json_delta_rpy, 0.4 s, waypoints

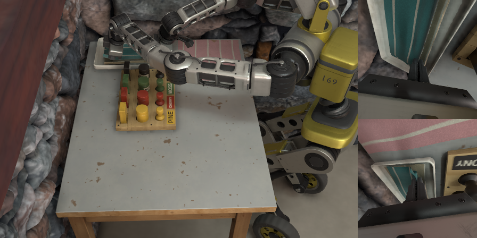R 549 118 37, 39 -13 -91, -53 78 -34, 3. L 697 219 37, 41 -13 -90, -53 78 -35, 2. Base. Camera -177 1103 1004, 37 -57 -74, -84 -54 0

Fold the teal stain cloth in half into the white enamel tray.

{"right": {"position": {"x": -2.1, "y": -0.4, "z": 0.0}, "grip": 0.04}, "left": {"position": {"x": -1.3, "y": 0.1, "z": -0.1}, "grip": 0.01}, "base": {"forward": -0.1, "left": 0.0, "turn_left": 0.0}}
